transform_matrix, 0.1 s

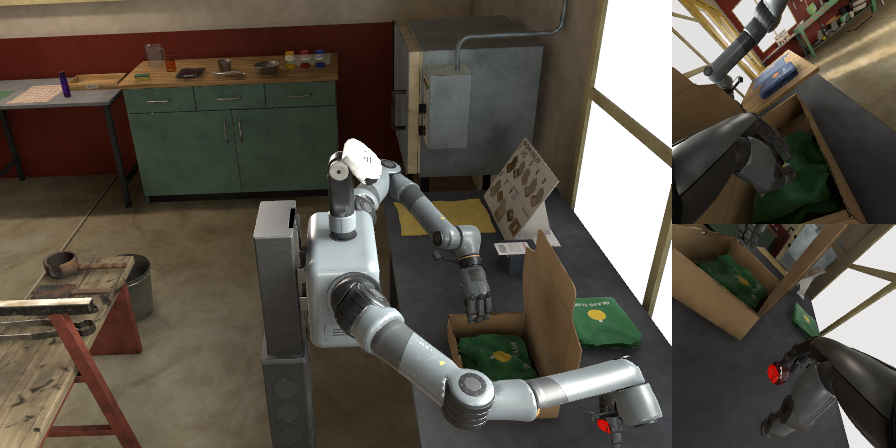R 651 -293 86, 12 7 -99, 19 98 9, 78, tips 17 0 124, 28 94 124, 6 94 125, -17 94 121. L 400 83 126, 2 -14 -99, -16 98 -14, 8, tips 17 -34 124, 25 -59 125, 6 -59 125, -14 -59 121. Base. Camera 50 -1312 1210, -1 88 -48, 100 -1 -4
right matrix: -0.974 0.192 0.124 0.651 0.201 0.977 0.066 -0.293 -0.109 0.089 -0.990 0.086; gripper: 0.078; thumb: 0.017 0.000 0.124; index: 0.028 0.094 0.124; middle: 0.006 0.094 0.125; ring: -0.017 0.094 0.121
left matrix: -0.987 -0.157 0.016 0.400 -0.158 0.978 -0.136 0.083 0.006 -0.137 -0.991 0.126; gripper: 0.008; thumb: 0.017 -0.034 0.124; index: 0.025 -0.059 0.125; middle: 0.006 -0.059 0.125; ring: -0.014 -0.059 0.121
base: 0.000 0.000 0.000

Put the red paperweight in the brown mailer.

right matrix: -0.975 0.183 0.122 0.671 0.190 0.981 0.048 -0.267 -0.111 0.070 -0.991 0.079; thumb: 0.017 -0.001 0.124
left matrix: -0.988 -0.157 0.016 0.400 -0.157 0.978 -0.137 0.083 0.006 -0.138 -0.990 0.127; gripper: 0.009; thumb: 0.016 -0.035 0.124; middle: 0.006 -0.060 0.124
